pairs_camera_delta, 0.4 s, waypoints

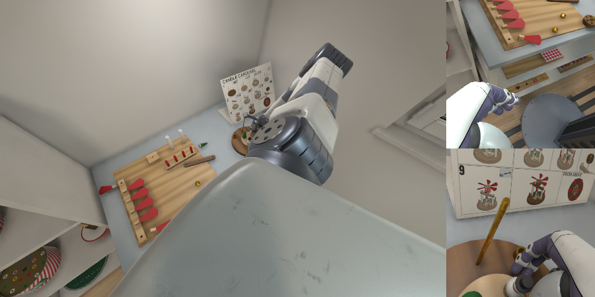R 182 -107 934, -19 59 79, 23 -75 62, 32, tips 14 22 125, 23 69 126, 6 68 126, -10 41 60, -22 41 54. L -262 542 248, 68 42 61, 41 47 -78, 96, tips 15 12 123, 21 -106 124, 4 -106 125, -13 -107 122, -28 -104 102. Base. Head -58 55. Camera 1521, 0 -57 -82

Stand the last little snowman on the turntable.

R: position x=+0 y=-11 z=-16 grip=+5 thumb thumb_x=+1 thumb_y=-2 thumb_z=+0 index index_x=+0 index_y=+2 index_z=+0 middle middle_x=+0 middle_y=+2 middle_z=+0 ring ring_x=+0 ring_y=+0 ring_z=+4 little little_x=+1 little_y=-2 little_z=+5 | L: position x=+0 y=+1 z=+1 | base forward=+0 left=-1 turn_left=+0.0 | head pan=+0.1 tilt=+0.0
